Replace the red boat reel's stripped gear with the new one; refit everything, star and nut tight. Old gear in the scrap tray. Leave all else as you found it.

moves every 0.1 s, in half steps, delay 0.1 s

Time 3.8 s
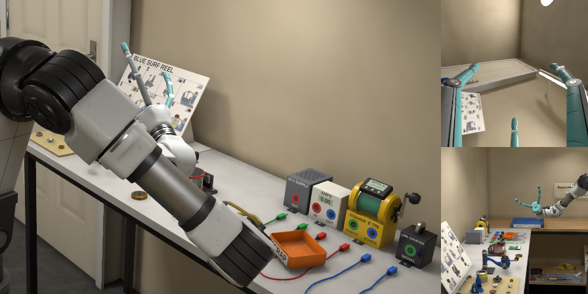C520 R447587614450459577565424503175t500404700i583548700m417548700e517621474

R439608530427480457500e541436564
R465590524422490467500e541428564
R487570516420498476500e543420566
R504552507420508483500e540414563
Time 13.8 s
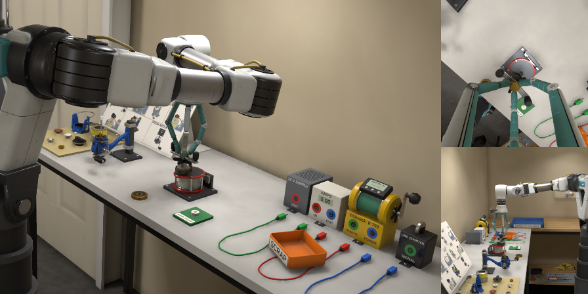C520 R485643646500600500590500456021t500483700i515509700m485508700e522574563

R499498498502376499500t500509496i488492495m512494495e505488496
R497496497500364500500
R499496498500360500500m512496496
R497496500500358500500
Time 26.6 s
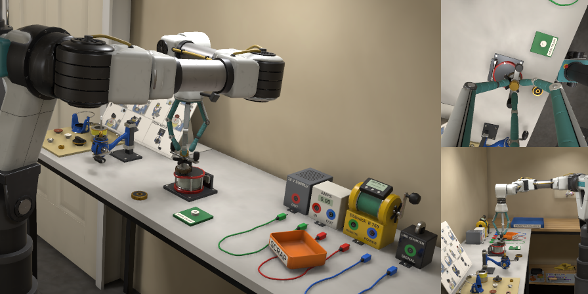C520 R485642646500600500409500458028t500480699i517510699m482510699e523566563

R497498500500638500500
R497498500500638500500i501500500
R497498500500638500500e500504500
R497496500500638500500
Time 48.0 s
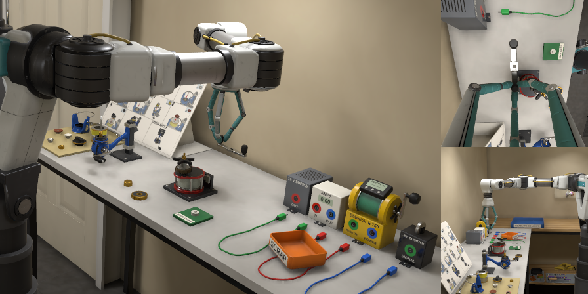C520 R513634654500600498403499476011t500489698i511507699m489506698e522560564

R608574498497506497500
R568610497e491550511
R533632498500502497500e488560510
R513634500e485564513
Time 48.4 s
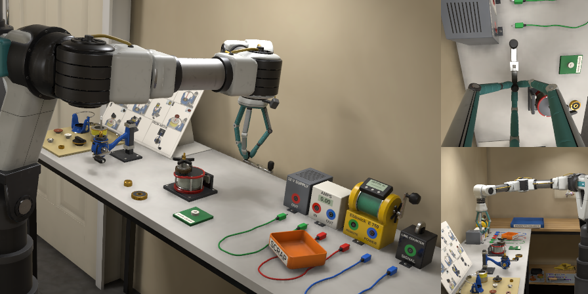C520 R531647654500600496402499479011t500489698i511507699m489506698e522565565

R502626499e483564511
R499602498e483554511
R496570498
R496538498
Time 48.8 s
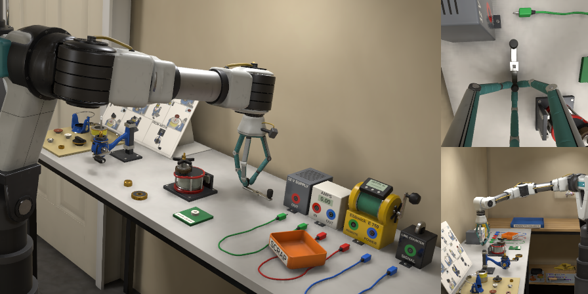C520 R532667654500600496402500479011t500489698i511507699m489506698e520575567

hold
hold
Ri474484487m526486488
hold
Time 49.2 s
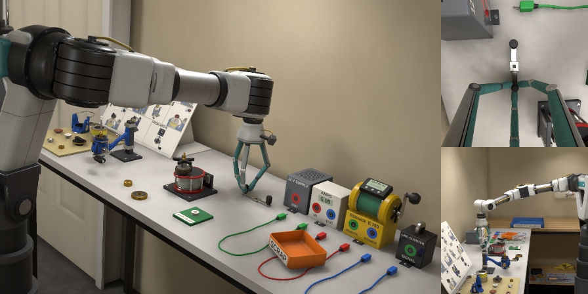C520 R532671654501600496402500479011t500489698i511507698m489506698e519577567

hold
Rt500509497i487492495m513493495
R499494498t500501500i499500500m500499500
Rt500499500i501501500m499500500
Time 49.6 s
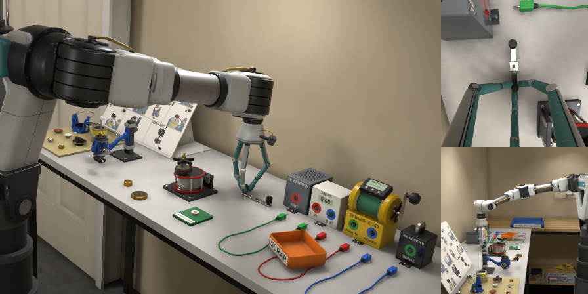C520 R532671654501600497402500479012t500488698i511507699m489507699e519577567

R497492500t500499500i501501500m499500500
R497486500t500498500i501501500m499501500
R497474500t500498500i502501500m498501500
R496460498t500491500i507504500m492504500
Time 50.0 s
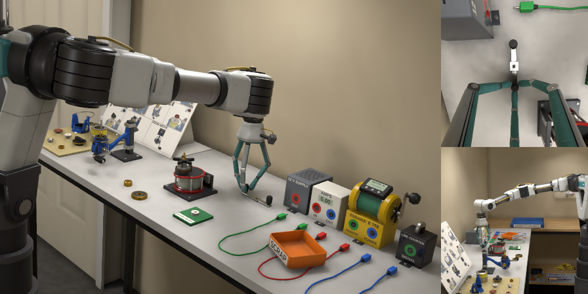C520 R532669654501600497402500479017t500486699i513508699m487508699e519577567

R497444497t500485500i512507500m488507500
R497420497503506500500t500482500i515508500m485509500
R496398498503512500500t500482500i516509500m484509500e515452487
R481380496504518502500t500483500i515508500m485508500e519444482
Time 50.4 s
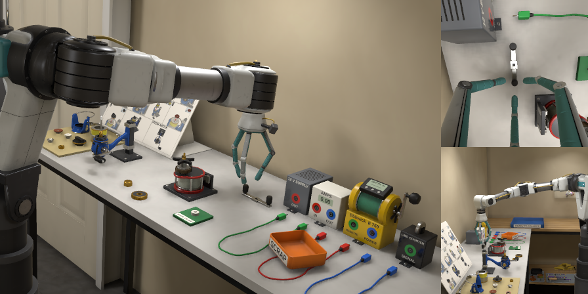C520 R532660654501600497402500481051t500467699i528516699m473516699e521573565

R458374494504522502500e519442476
R420398489503524500500e516456476
R388432482503524500500e513474484
R363466480500524500500e505488493
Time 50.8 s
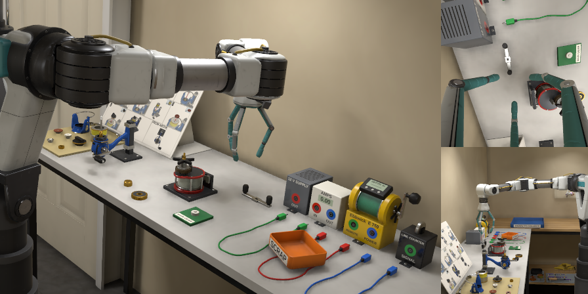C520 R524642653500600500400500493079t500454699i540523699m461523699e524564561

R351484479500522500500e498496504
R348494479498522501500
R348498479498522501500
R354506479498520501500
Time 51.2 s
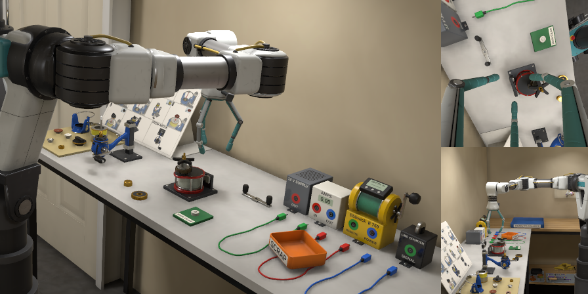C520 R501639650501600500400501506079t500454699i540523699m461523699e525562561

R365514480500518503500
R405534486501514502500
R444550492e492526509
R476552497
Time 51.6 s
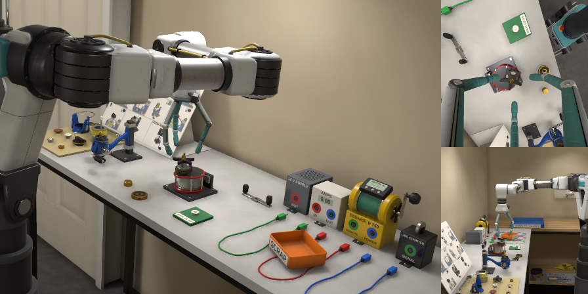C520 R481643647501600500401500515079t500454699i540523699m460523699e522565565

R493540498
R497522500
hold
hold
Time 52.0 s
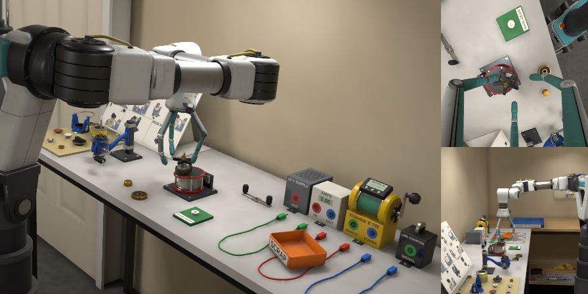C520 R480649647500600500401500516079t500454699i540523699m460523699e521568565

hold
hold
R497498505500498500500
R496496514
R492496522500494500500
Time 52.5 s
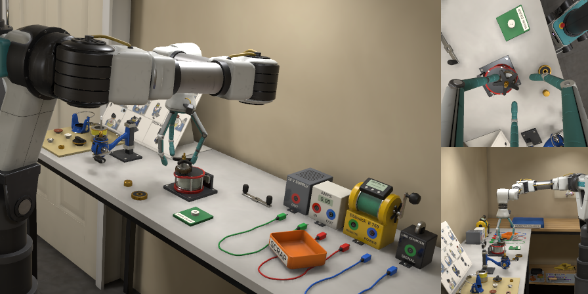C520 R480650648500600500401500516079t500454699i540523699m460523699e521568565

R484496527499494498500
R471498527500492500500t500501501
R456496529500490500500
R446496520501486502500t500506500
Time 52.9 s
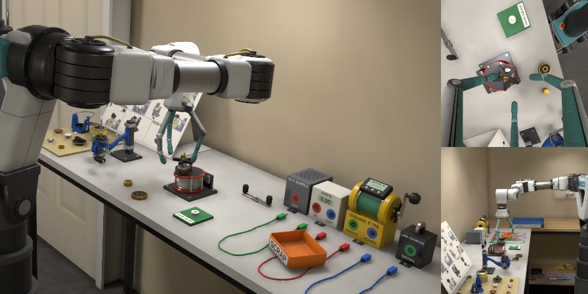C520 R478649651500600499401500514083t500448700i540523699m460523699e519568569

R439498502500486500500t500509500
R446498473500486500500
R460496453500488500500t500506500
R482498442500488500500e527496467
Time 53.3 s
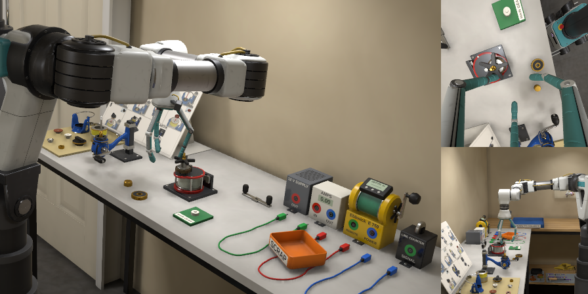C520 R469649651500600500400500506079t500454700i540523699m460523699e516569573

R502498441500490500500
R523498449500490500500t500500499
R539498459500490500500t500498500
R549498480500490500500t500496500
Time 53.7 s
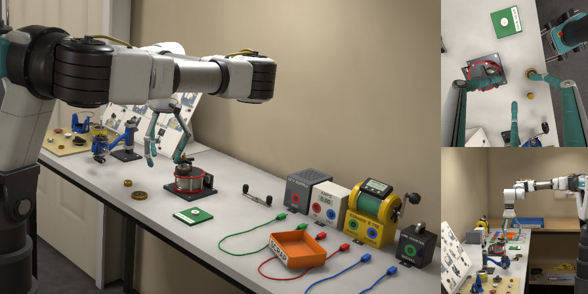C520 R470649642500600500400500499075t500459699i540523699m460523699e520568567

R551498499500488500500t500495500
R544496521500488500500t500494500
R531496537500488500500t500494500
R510496546500490500500t500496501
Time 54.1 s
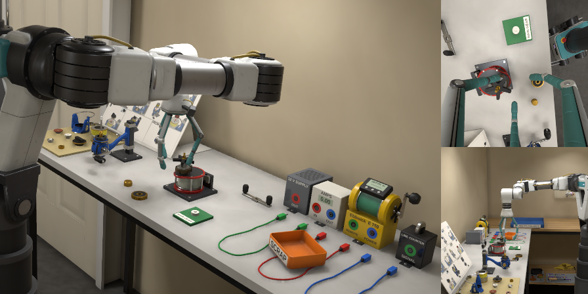C520 R478649642500600500400500493078t500455699i540523699m460523699e523568562

R489498549500490500500t500497501
R470498541500488500500
R455498527502488499500
R446498507502488499500t500501500e483496523
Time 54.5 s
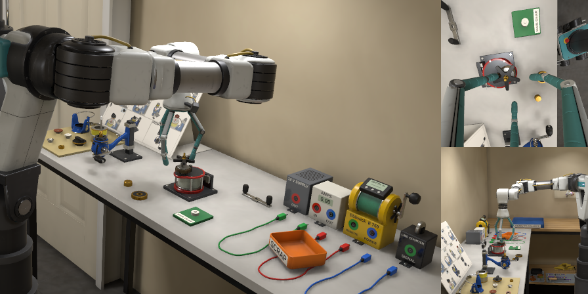C520 R477649649499600500401499487081t500451700i540523699m460523699e520568567

R444498487502488499500t500502500
R455496465500488500500t500503499
R467498449500488500500t500504499
R489498441500490500500t500505499
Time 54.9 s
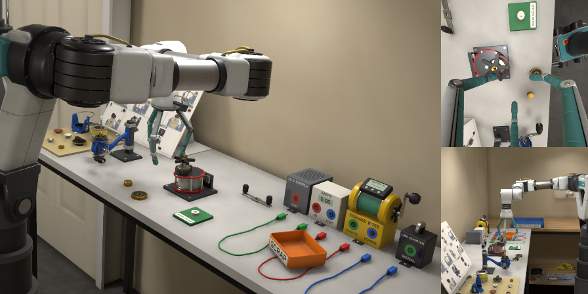C520 R469649647500600500402500480081t500450700i540523699m460523699e518568570

R509498443500490500500
R530498451500490500500t500503500
R544498465500490500500t500500501
R552498487497490500500
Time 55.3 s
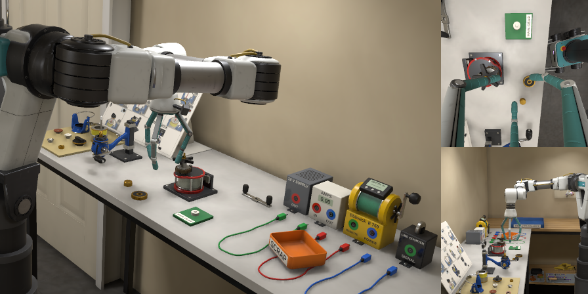C520 R471649639500600501403500474077t500457699i540523699m460523699e522568564

R552496509497490500500t500497501
R540496529499490498500t500496500
R525496542500488500500t500495500
R503498547500488500500
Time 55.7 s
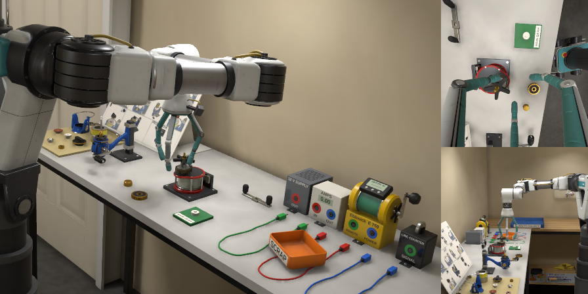C520 R479649640500600500405500468078t500456700i540523699m460523699e524568561

R485498547502488499500t500496500
R464498535502490499500e477494535
R451498520502488499500e479496531
R446496498500488500500t500501500
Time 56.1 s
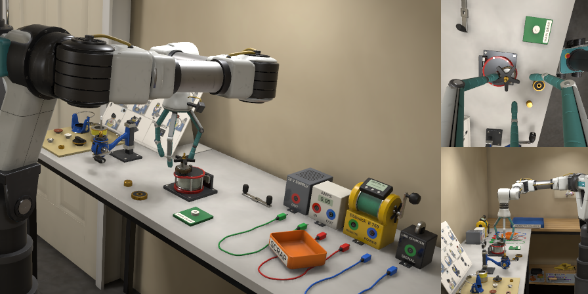C520 R477649647500600500407500463081t500451700i540523699m460523699e521568566

R449496480500488500500
R459496461500488500500t500503500
R475498448500488500500t500504500
R496498443500490500500t500505500
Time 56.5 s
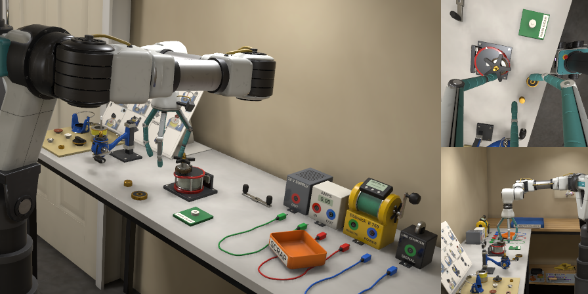C520 R470649644500600500410500456082t500450700i540523699m460523699e519567568

R518498443500490500500t500505500
R536498456500490500500t500504500
R549498471500490500500
R553498494500490500500t500499500
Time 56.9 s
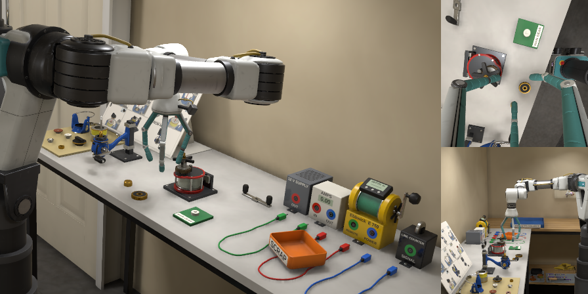C520 R473649636500600500413500451077t500457700i540523699m460523699e524567561

R550496516500490500500t500497500
R537496534500490500500t500496500
R522496544500488500500t500495500
R502498546500490500500t500495500e483492530
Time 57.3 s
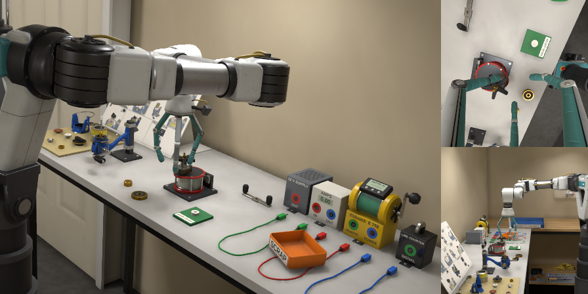C520 R481649638500600500416500446077t500456699i540523699m460523699e526567558

R488498539499492498500e482492531
R487498524
R492496512502496499500t500501500
hold
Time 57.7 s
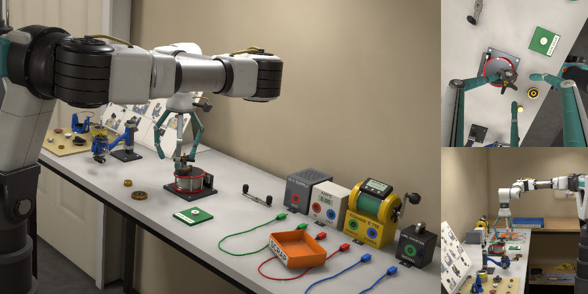C520 R480649644500600499418500442080t500452699i540523699m460523699e523566563

R497498500
R497498500500500500500
hold
hold
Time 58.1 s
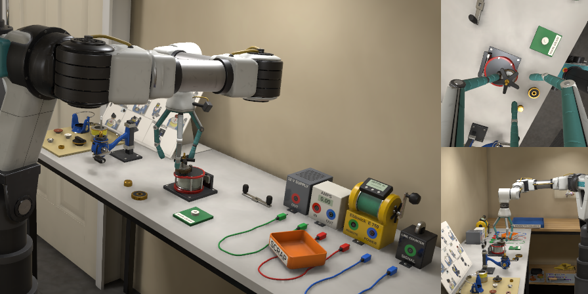C520 R480649644500600500419500441079t500453699i540523699m460523699e523566563

R500498500t500506500i495497500m505497500
R506498500t500511500i490495500m510495500
R511498504t500512500i490494500m510494500
R515498506t500512500i490494500m510494500
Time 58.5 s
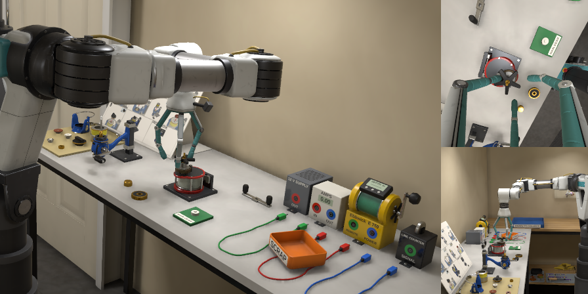C520 R481649644500600500419500442063t500462700i533519699m467519699e523566563

R516498507t500512500i490494500m510494500
R515496506t500512500i490494500m510494500
Rt500499500i490494500m510494500
Rt500501499i495497500m505497500
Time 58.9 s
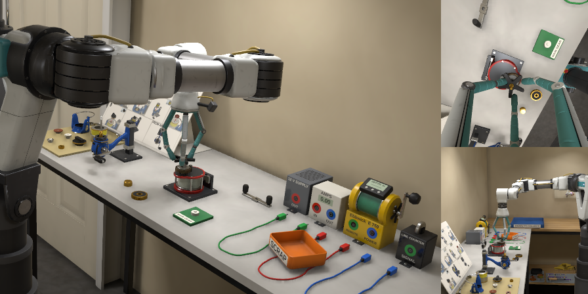C520 R484649645500600500419500442035t500476700i520512699m480512699e523566563

Rt500507499i495498499m504498499
Rt500513498i492496497m507496497
Rt500512497i491495496m509495496
R497498500500496500500m507495497
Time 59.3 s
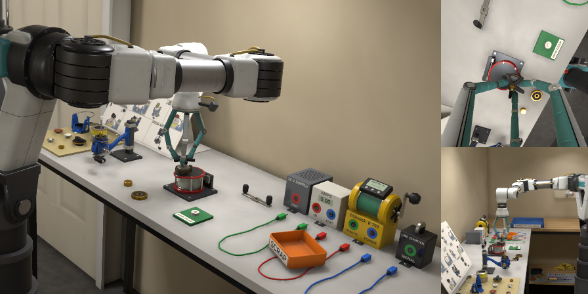C520 R484649646500600500419500442023t500479699i513510698m487509698e523566563

R499496498500476500500t500511497i494494498m506495498
R497492497500452500500
R499476496500434500500m505494498
R497460497500430500500i495494498m505494498
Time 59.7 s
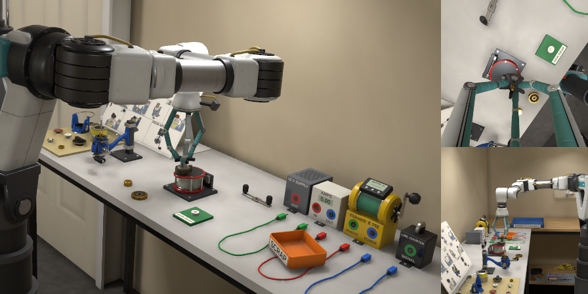C520 R484648646500600500429500430018t500480699i510509697m490509697e523566563

R497450497500448500500t500511497
R499448498
R499462498t500511497i494493497m506493498
R497478500
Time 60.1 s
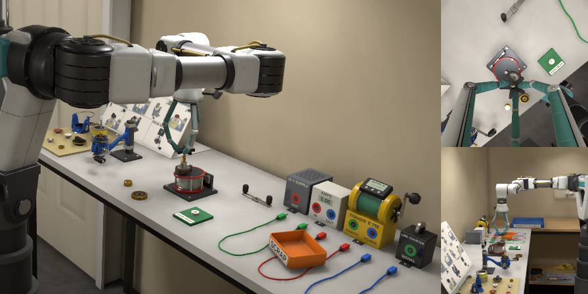C520 R484641645500600500451500413018t500480699i510509697m490509697e524563562

hold
hold
hold
R479498525502494499500e482494528
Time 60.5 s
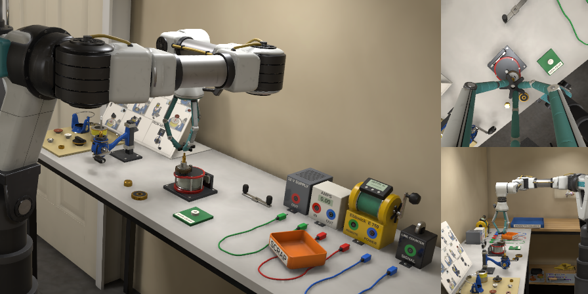C520 R484639645500600500451500413018t500480699i509509697m490509697e524562562

R459498553502490499500
R436498583500482497500
R422500600500480497500
R419514605502478499500
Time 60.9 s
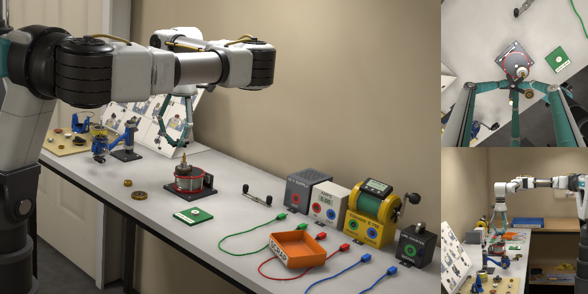C520 R478639654500600500457500410018t500480699i509509697m490509697e519561569

R422534600503478497500
R441568576503484497500e428536564
R462596548502490499500e445550544
R483614523e467560520
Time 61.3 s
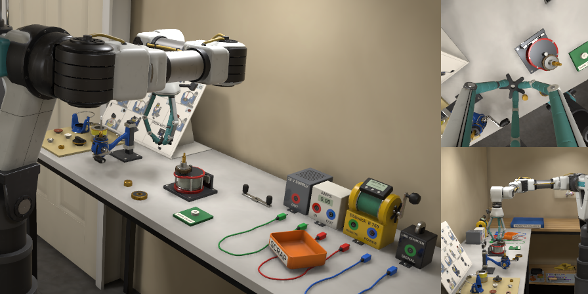C520 R467647670501600500467500406018t500480699i509509697m490509697e504565585

R491620508e478566508
R496614501e483562501
R496598498
R499572498i495493498m505492497
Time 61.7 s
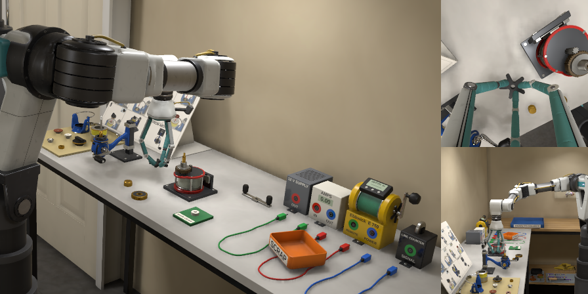C520 R466666671501600500468500405018t500480699i509509697m490509697e499574587

R496546498
R499524498
hold
hold
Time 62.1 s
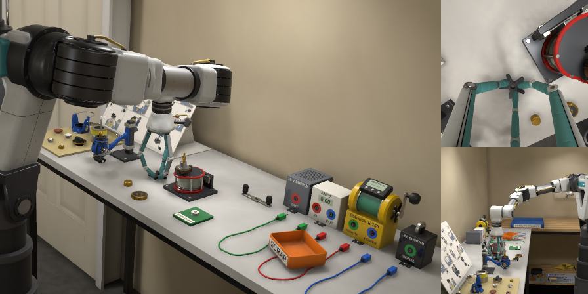C520 R465674672501600500468501405018t500480699i509509697m490508697e498580588

hold
R499498498t500505499i497496499m503496499
Rt500499500i500500501m500500501
Ri501500500m499500500
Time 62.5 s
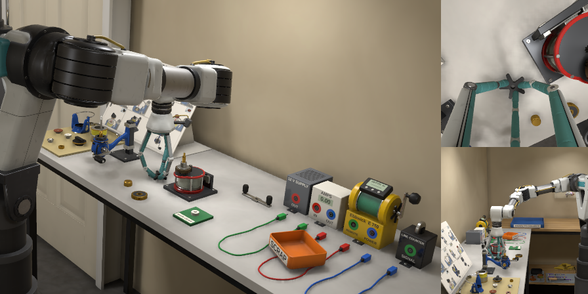C520 R465674671501600501468501405018t500480699i510509698m490509698e498580587

R497496500t500498500i501500500m499500500
R497486500t500498500i502501499m498501499
R497472500500498500500t500497500i503501500m497501500
R497438500t500494501i509503501m492503501
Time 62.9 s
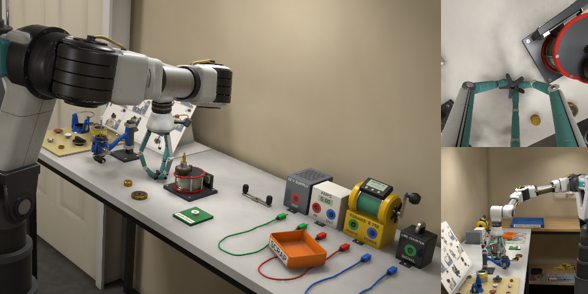C520 R465673671501600501468501405023t500477699i511510697m488510697e498580587

R497404500500496500500t500494500i509503501m491503501
R499370498498494501500t500498500i508502501m493502501e517430499
R504354492498490501500t500501500i504501501m496501501
R523362468498488501500i502500501
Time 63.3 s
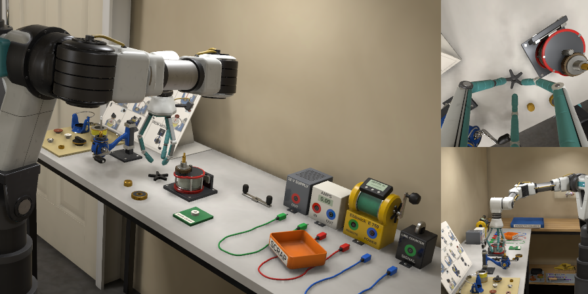C520 R466658671501600501471501404039t500472699i521513699m479513699e500573587

R545384436498484501500
R569424405498482501500m499500500
R584460389498482501500e595476399
R580498390497482500500
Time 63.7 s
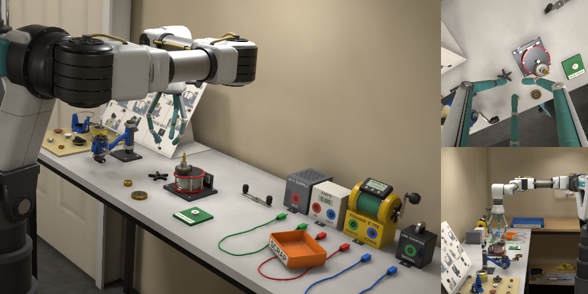C520 R474640661500600501479501402040t500473699i522513699m478513699e510563579

R567522406497486500500
R542548438499490498500
R520562468
R505558488
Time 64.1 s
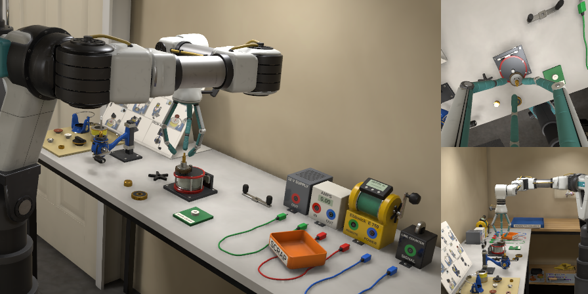C520 R485644647500600500487500401040t500473699i522513699m477513699e522563564

R497540497
R497522500500500500500
hold
hold
